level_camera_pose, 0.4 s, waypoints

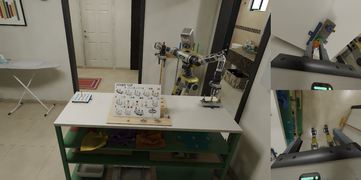R 341 663 2073, 0 100 0, -35 0 94, 110. L 795 779 1540, 0 100 1, -31 -1 95, 22. Base. Camera 927, 1 44 90, 100 -3 0
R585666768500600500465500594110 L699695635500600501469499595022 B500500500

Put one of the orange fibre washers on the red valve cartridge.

L698695635500600501469499595016 B465498550
